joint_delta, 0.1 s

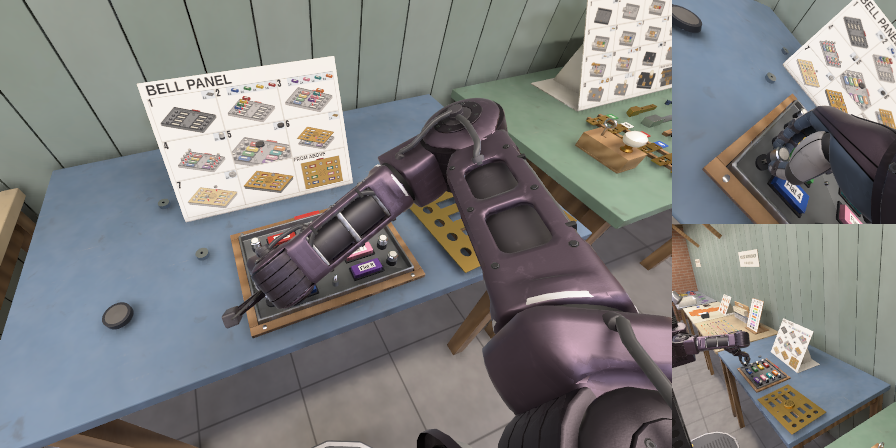R joints 90 27 -119 125 34 -72 106, 430 -17 54, 0 0 -100, 99 17 0, 14, tips 12 26 104, 20 52 105, 5 53 105, -8 36 47, -18 35 43. Torso joints 696. Base. Camera 124 -30 564, 61 -24 -76, -36 -93 0

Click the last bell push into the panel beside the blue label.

R488498496500475492510486t501513496i499493498m500493497r500499501l500500500
